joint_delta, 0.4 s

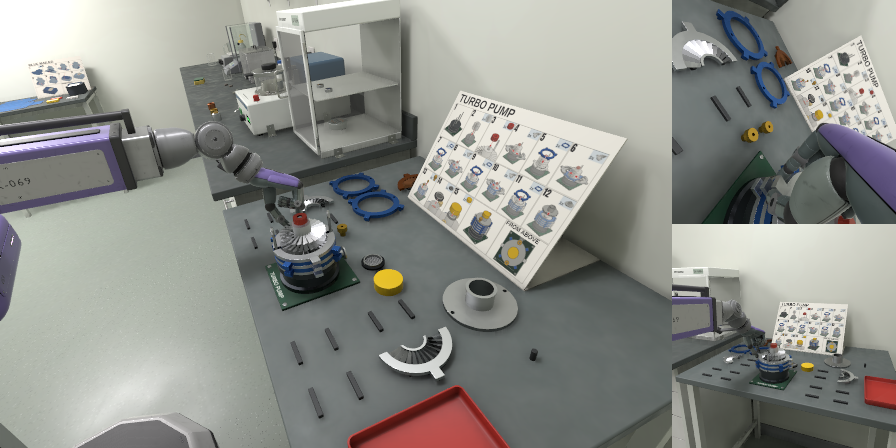R joints 6 85 26 -21 -49 1, 652 -120 99, -6 -34 -94, 99 -11 -2, 0, tips 17 35 121, 16 64 122, 7 32 70, -8 29 65, -17 31 57. Torso joints 689. Base. Camera 401 -760 516, 41 73 -54, 83 -54 -11

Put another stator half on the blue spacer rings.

R500500500500500500512t499489501i500509501m500502506r499499504l500500507 B500500500
